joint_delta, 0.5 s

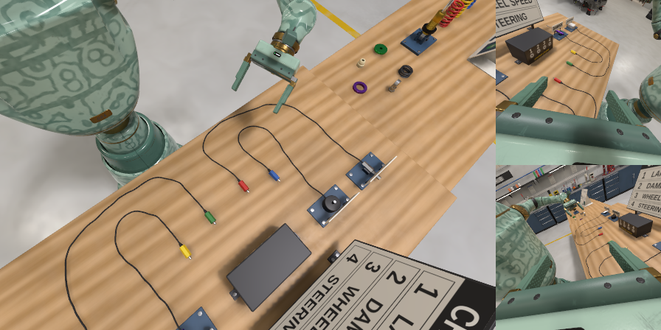R joints 23 49 14 113 -88 109 -72, 380 -260 332, 6 97 -25, 98 -9 -14, 110. L joints 29 93 -36 105 -45 63 -98, 421 350 226, 31 -81 -50, -92 -38 6, 110. Torso joints 358. Base. Camera 709 83 724, -28 26 -92, 60 80 4

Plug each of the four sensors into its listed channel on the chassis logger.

L457352461499680219482500 B500500500
